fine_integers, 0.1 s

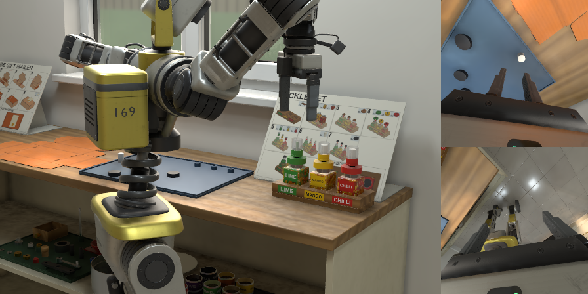R 279 -197 1180, 0 0 -100, 0 -100 0, 110. L 127 701 958, 0 -1 -100, 36 93 -1, 35. Base. Camera -405 -1454 1427, 37 90 -23, 93 -37 1
27897,-19660,117986,-31389,26,-27,11000,12676,70052,95836,5678,30863,-93,3494,0,0,0

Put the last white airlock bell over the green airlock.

27913,-19681,117951,-31397,28,-23,11000,11381,71826,94236,5716,30885,-7,3494,-6,-1,-1
